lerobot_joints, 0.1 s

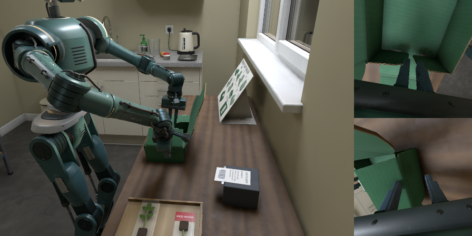R joints 79 45 -112 88 117 -40 24, 472 -146 86, 2 55 -84, 0 -84 -55, 48. L joints 53 27 -69 87 62 -94 -37, 452 121 79, -9 0 -100, -100 1 9, 14. Torso joints 485. Base. Camera 619 -1022 618, -12 90 -41, 99 12 -2
{"right_j1.pos": 79.5, "right_j2.pos": 44.9, "right_j3.pos": -112.1, "right_j4.pos": 88.3, "right_j5.pos": 116.8, "right_j6.pos": -39.8, "right_j7.pos": 24.3, "right_grip.pos": 44, "left_j1.pos": 53.0, "left_j2.pos": 27.1, "left_j3.pos": -68.9, "left_j4.pos": 87.4, "left_j5.pos": 61.7, "left_j6.pos": -93.7, "left_j7.pos": -36.7, "left_grip.pos": 13, "t1.pos": 484.7, "forward.pos": 0.0, "left.pos": 0.0, "turn_left.pos": 0.0}

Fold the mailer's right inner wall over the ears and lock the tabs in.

{"right_j1.pos": 85.0, "right_j2.pos": 37.7, "right_j3.pos": -117.7, "right_j4.pos": 89.1, "right_j5.pos": 109.1, "right_j6.pos": -40.7, "right_j7.pos": 38.5, "right_grip.pos": 47, "left_j1.pos": 52.6, "left_j2.pos": 27.1, "left_j3.pos": -69.1, "left_j4.pos": 87.0, "left_j5.pos": 61.7, "left_j6.pos": -93.3, "left_j7.pos": -36.9, "left_grip.pos": 13, "t1.pos": 484.3, "forward.pos": 0.0, "left.pos": -0.1, "turn_left.pos": 0.0}
